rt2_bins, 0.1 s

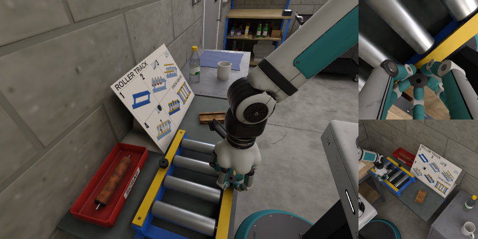R 409 121 85, 0 0 -100, -99 12 0, 24, tips 0 -19 146, 19 -6 146, 13 16 146, -11 16 146, -19 -6 146. Base. Camera 425 426 527, 29 -72 -63, -94 -34 -5

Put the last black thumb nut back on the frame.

0 128 128 128 128 128 88 241 128 128 128 128 128 128 128 128 128 128 128 128 128 128 128 128 128 128
